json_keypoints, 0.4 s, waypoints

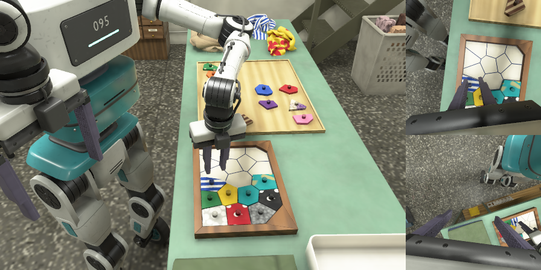R 300 -300 310, 0 0 -100, 0 100 0, 128. L 403 46 72, -9 10 -99, 72 69 1, 32. Base. Camera 662 -503 687, -36 68 -64, 89 46 -2
{"right": {"points": [299.6, -300.6, 430.0, 299.5, -374.5, 309.9, 299.5, -226.5, 310.1]}, "left": {"points": [413.2, 34.5, 190.7, 421.5, 64.1, 71.8, 384.3, 28.2, 71.6]}, "base": [0.0, 0.0, 0.000]}

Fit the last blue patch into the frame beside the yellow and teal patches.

{"right": {"points": [299.6, -299.8, 430.2, 299.5, -373.8, 310.2, 299.5, -225.8, 310.2]}, "left": {"points": [399.9, 183.6, 197.7, 419.7, 210.7, 78.4, 368.2, 176.8, 78.1]}, "base": [-0.1, 0.0, 0.000]}
